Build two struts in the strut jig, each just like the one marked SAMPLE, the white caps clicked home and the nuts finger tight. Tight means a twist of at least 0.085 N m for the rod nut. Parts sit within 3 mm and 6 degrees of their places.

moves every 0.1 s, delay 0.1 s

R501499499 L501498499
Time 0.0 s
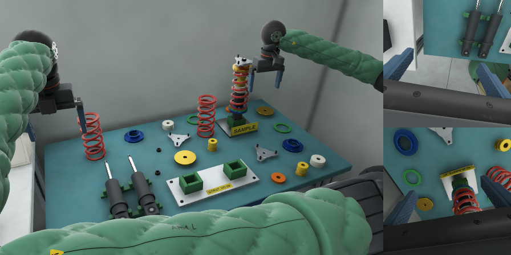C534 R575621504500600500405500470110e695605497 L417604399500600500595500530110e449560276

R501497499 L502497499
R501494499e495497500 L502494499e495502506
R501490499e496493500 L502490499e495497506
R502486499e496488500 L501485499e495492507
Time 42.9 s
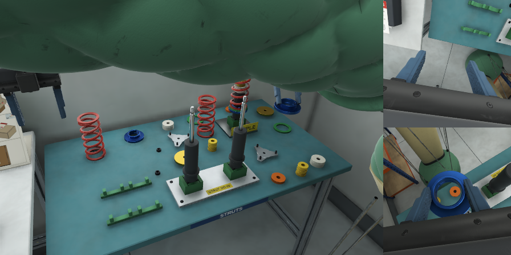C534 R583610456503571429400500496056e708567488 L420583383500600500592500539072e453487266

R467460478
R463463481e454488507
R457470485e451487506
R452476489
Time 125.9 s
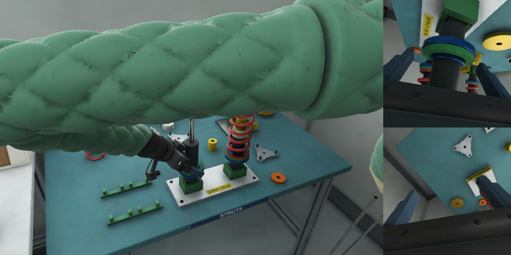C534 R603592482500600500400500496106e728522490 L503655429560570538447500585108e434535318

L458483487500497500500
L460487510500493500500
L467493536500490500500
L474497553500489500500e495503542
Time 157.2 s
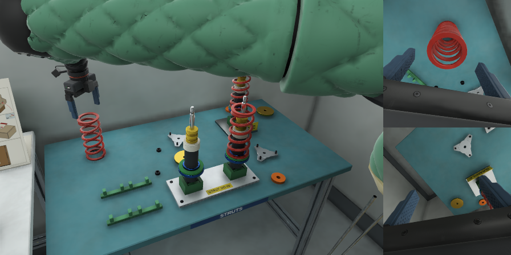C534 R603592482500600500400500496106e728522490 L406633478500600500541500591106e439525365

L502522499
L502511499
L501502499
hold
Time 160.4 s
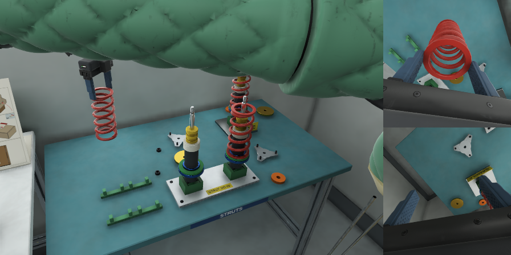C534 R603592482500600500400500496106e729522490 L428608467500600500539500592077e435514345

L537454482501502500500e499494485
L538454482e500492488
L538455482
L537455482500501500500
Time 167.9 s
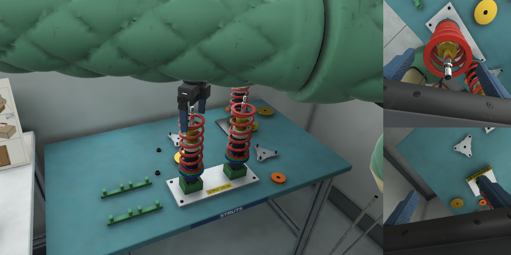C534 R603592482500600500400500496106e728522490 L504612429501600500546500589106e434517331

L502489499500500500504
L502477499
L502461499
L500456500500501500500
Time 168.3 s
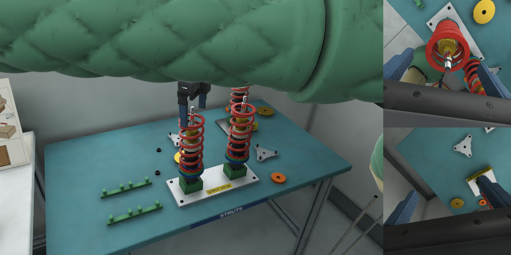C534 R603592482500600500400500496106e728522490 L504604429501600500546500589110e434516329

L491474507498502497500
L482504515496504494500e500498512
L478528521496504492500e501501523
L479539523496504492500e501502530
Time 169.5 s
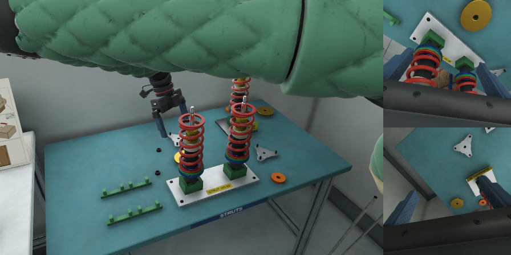C534 R603592482500600500400500496106e728522490 L490639455528593478561500579110e438523359

L511541529495504493500e522532558
L513541528495505493500e525535556
L513539521496504495500e524534547
L512537514497502497500e522532538
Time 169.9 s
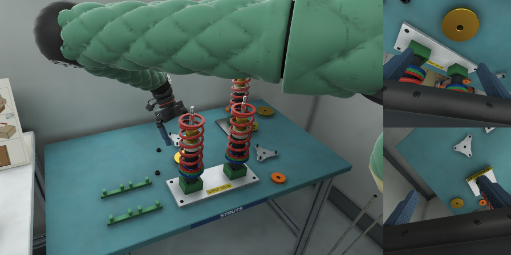C534 R603592482500600500400500496106e728522490 L494657468536588468567500575110e445535380

L510530505499501499500e517525527
L507523499
L504512497
L502504498
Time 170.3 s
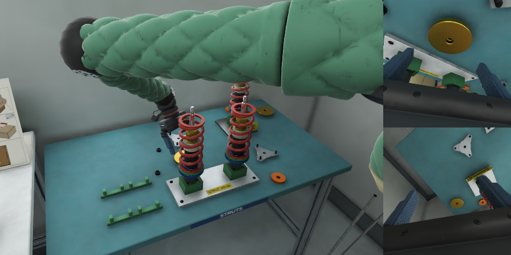C534 R603592482500600500400500496106e728522491 L497670469537587466568500574110e451544389

L501498500500500500500
hold
hold
L499489501
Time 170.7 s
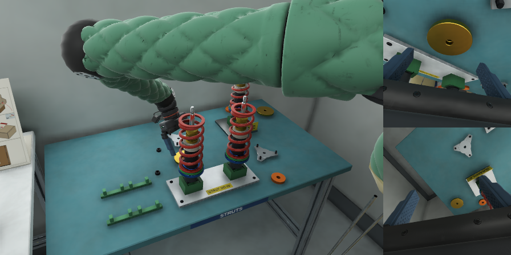C534 R603592482500600500400500496106e728522490 L498670470537586466568500573110e451545390

L497482502
L499493501
L503509497
L504512497
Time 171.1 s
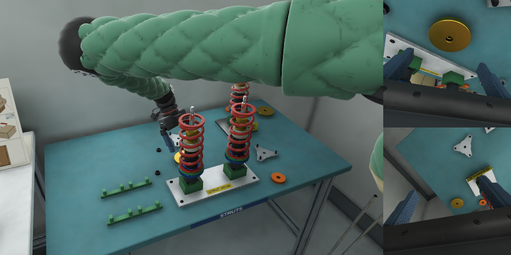C534 R603592482500600500400500496106e728522490 L497667470537586466568500573110e451543389

hold
hold
hold
L503507496
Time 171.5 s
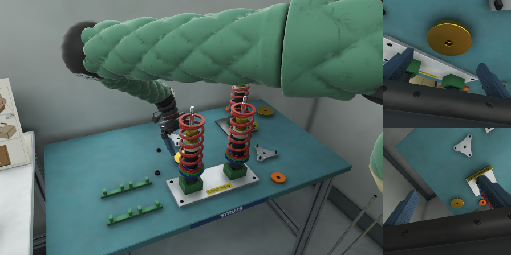C534 R603592482500600500400500496106e728522491 L497670470537586466568500574110e451545389

L504517495e509513512
L506525494
L506524495
L504518495
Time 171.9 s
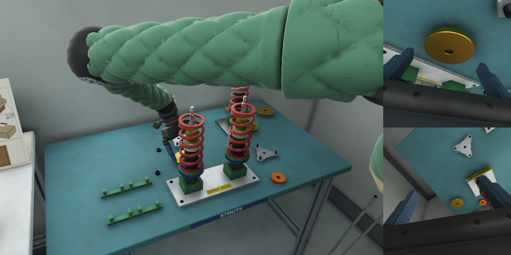C534 R603592482500600500400500496106e728522490 L499678468537586466568500573110e453548391

L503510497
L502503499
hold
L501498499
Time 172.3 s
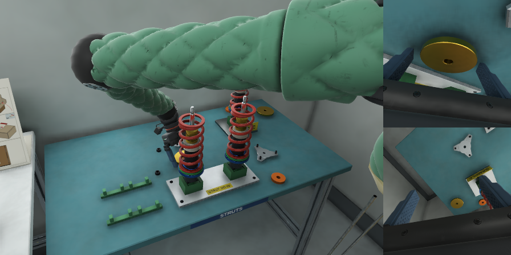C534 R603592482500600500400500496106e728522491 L499682468537586466568500574110e454552392

hold
L501498499500500500460
L501498499500500500460
L501498499500500501460
L501498499500500501460
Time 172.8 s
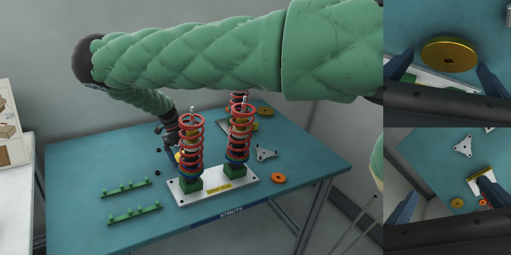C534 R603592482500600500400500496106e728522491 L500682467537586466568500574087e454552392

L501498499500500500460
L501498499500500500490
L501498499500500500490
L501498500500500500490
hold
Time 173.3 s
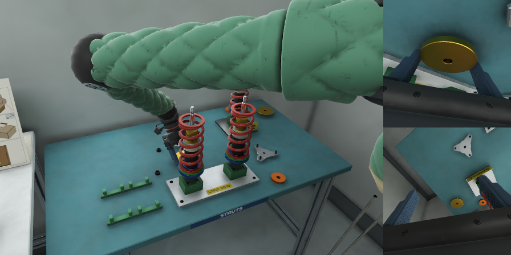C534 R603592482500600500400500496106e728522490 L500682467537586466568500574086e454552391

hold
hold
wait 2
L501487499
L501475498e498489500
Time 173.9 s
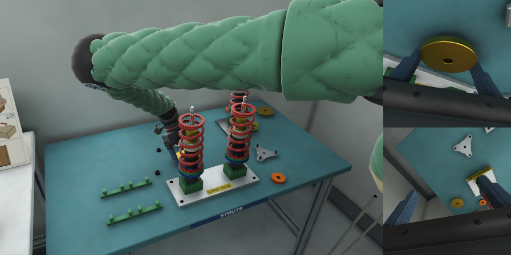C534 R603592482500600500400500496106e728522491 L500682467537586466568500574086e454552392

L500459498e494480496
L501449496e492477493
L502443495e491474491
L502444494e492475491
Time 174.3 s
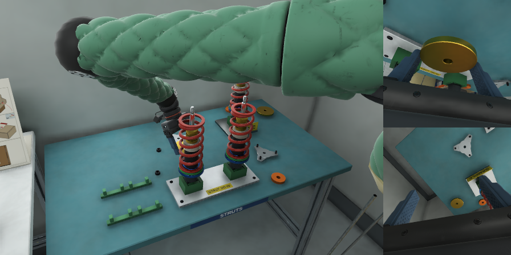C534 R603592482500600500400500496106e728522490 L500662466537587466568500574086e448540385

L501444494e492478488
L501443494e493479488
L502443493e494479489
L502444493e495479490
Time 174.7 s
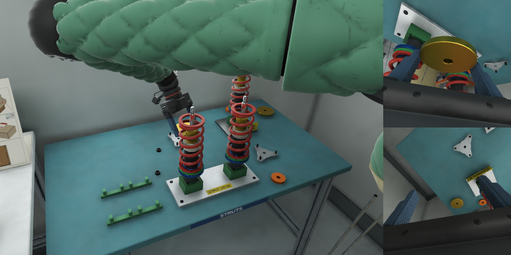C534 R603592482500600500400500496106e728521490 L500642464537587466568500574086e445531379

L502445492e495480490
L502444492e496481489
L503444490e496481487
L503444487e496483486
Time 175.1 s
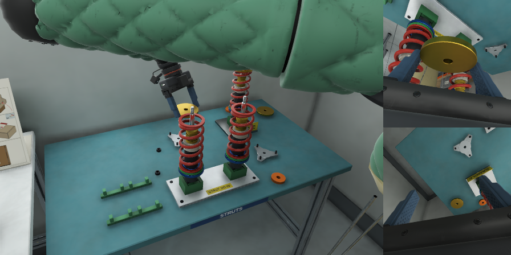C534 R603592482500600500400500496106e728522490 L500620461537587466568500574086e441521370

L504447482e496484484
L504449477
L505455469
L506461463
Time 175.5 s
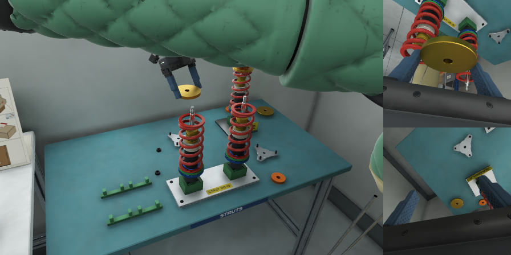C534 R603592482500600500400500496106e728522490 L501599453537587466568500574086e438513359

L507471456e494497465
L508482452e495502465
L507498457e496506470
L506510466e498507481
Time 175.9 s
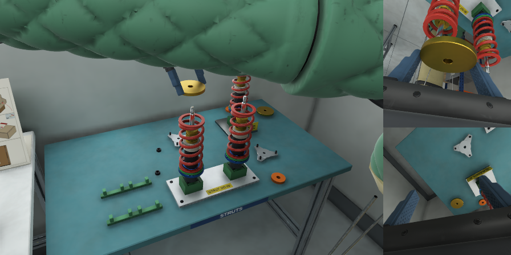C534 R603592482500600500400500496106e728522490 L504589434537587466568500574086e435512341

L504514482
L502511493
L501505500
hold
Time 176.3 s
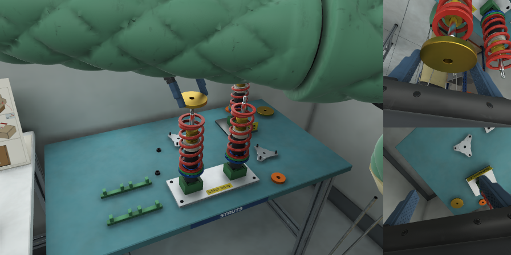C534 R603592483500600500400500496106e728522490 L504595428537586466568500574086e434515334

L502498499
hold
L501498498
hold
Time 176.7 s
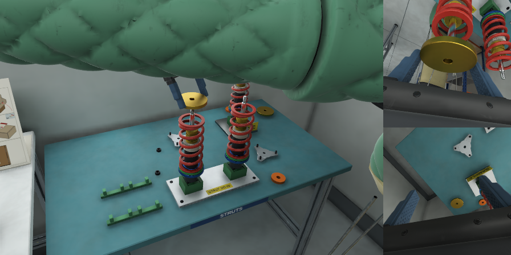C534 R603592482500600500400500496106e728522490 L504595428537586466568500574086e434515334

L501499499
L502501499
L503503499
L503504499
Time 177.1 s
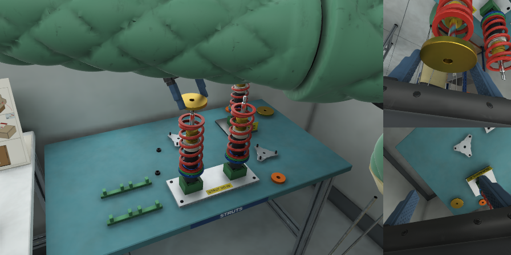C534 R603592482500600500400500496106e728522490 L505596428537586466568500574086e434515334

L502504499
L501503499
L501503499
L501503500
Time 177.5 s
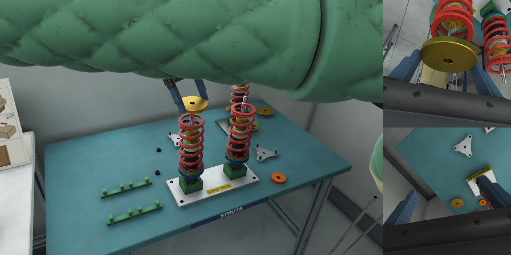C534 R603592482500600500400500496106e728522490 L505599428537586466568500574086e434516335

L501503500
L502503499
L502504499
L501504499
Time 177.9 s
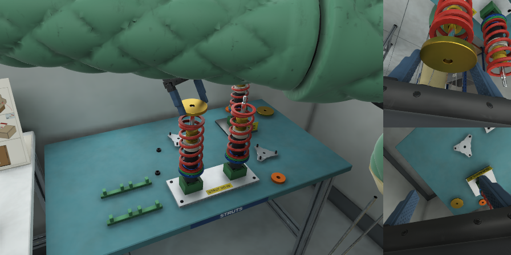C534 R603592482500600500400500496106e728522490 L505601428537586466568500574086e434517335

L501504499
L501503499
L501503499
L501503499
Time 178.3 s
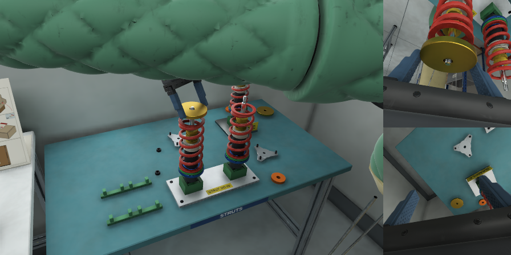C534 R603592482500600500400500496106e728522490 L505603428537586466568500574086e434517336

L502504499
L502504499
L501504499
L501503499
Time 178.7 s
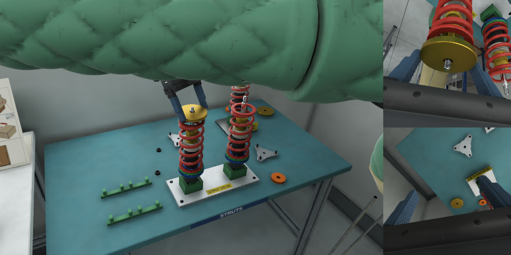C534 R603592482500600500400500496106e728522490 L505606428537586466568500574086e434518337

L501503499
L501503499
L501504499
L501504499e501498511
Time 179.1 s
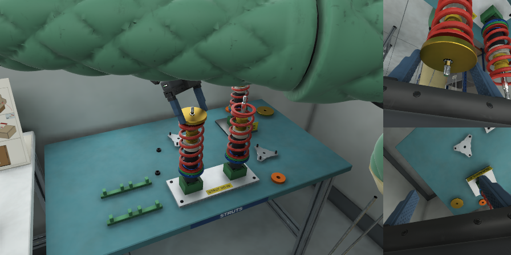C534 R603592482500600500400500496106e728522490 L505608428537586466568500574086e434519337

L501504499
L501503499
L502502499
hold
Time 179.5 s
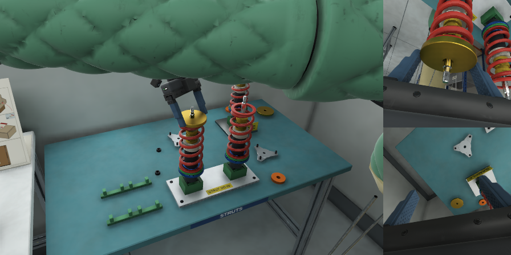C534 R603592482500600500400500496106e728522490 L505610428537586466568500574086e434518338

hold
hold
L501498499
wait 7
L501498499500500500524
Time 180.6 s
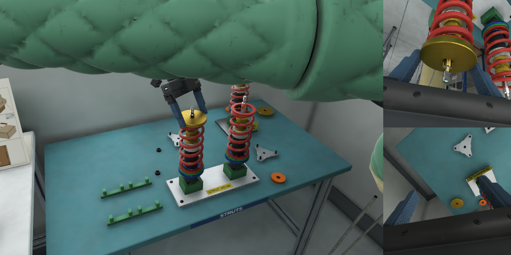C534 R603592482500600500400500496106e728522490 L505610428537586466568500574086e434518338

hold
hold
hold
hold
hold
